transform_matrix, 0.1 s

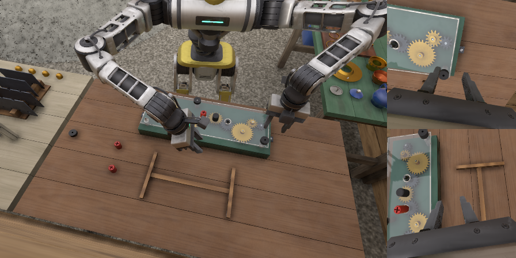R 507 -30 964, 1 49 -87, 100 0 1, 37. L 434 225 972, 5 -2 -100, 25 97 0, 48. Base. Camera 809 -50 1559, -51 0 -86, -4 100 2
right matrix: -0.001 1.000 0.006 0.507 0.873 -0.003 0.488 -0.030 0.488 0.006 -0.873 0.964; gripper: 0.037
left matrix: -0.968 0.246 0.047 0.434 0.246 0.969 -0.016 0.225 -0.050 -0.004 -0.999 0.972; gripper: 0.048
base: 0.000 0.000 0.000

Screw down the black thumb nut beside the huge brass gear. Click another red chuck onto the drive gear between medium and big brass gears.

right matrix: 0.000 1.000 0.002 0.519 0.878 -0.001 0.478 -0.091 0.478 0.002 -0.878 0.960
left matrix: -0.999 0.039 0.005 0.457 0.039 0.999 -0.002 0.205 -0.005 -0.002 -1.000 0.959
